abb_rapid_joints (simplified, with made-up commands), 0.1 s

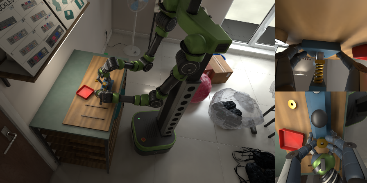R joints -27 14 107 -27 -90 -143, 544 -44 1019, 0 0 -100, -96 30 0, 21, tips 0 -19 145, 12 19 146, -12 20 147. L joints -10 11 81 -132 57 -3, 546 -34 916, -22 -69 -69, 95 -30 -1, 80, tips 0 49 145, 12 -51 146, -12 -45 145. Torso joints 714. Base. Camera 558 919 2082, -19 -62 -76, -98 17 11
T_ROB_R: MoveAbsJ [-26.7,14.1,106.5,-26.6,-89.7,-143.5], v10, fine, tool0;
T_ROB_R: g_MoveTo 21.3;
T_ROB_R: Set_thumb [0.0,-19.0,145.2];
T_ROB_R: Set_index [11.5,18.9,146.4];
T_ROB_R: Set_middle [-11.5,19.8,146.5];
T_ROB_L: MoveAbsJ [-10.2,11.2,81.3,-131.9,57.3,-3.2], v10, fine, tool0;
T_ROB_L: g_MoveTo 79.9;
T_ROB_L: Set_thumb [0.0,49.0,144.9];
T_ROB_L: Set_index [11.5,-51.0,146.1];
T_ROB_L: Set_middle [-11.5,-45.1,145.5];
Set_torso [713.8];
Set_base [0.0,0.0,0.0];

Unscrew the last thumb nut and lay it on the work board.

T_ROB_R: MoveAbsJ [-26.8,14.3,106.3,-26.6,-89.7,-143.4], v10, fine, tool0;
T_ROB_R: g_MoveTo 6.2;
T_ROB_R: Set_thumb [0.0,-11.6,143.0];
T_ROB_R: Set_index [11.5,13.2,144.6];
T_ROB_R: Set_middle [-11.5,12.1,144.0];
T_ROB_L: MoveAbsJ [-10.2,10.9,81.1,-131.4,56.7,-4.5], v30, fine, tool0;
T_ROB_L: g_MoveTo 64.9;
T_ROB_L: Set_thumb [0.0,5.7,135.7];
T_ROB_L: Set_index [11.5,-12.7,139.5];
T_ROB_L: Set_middle [-11.5,-12.6,138.1];
Set_base [-0.1,-0.1,0.0];
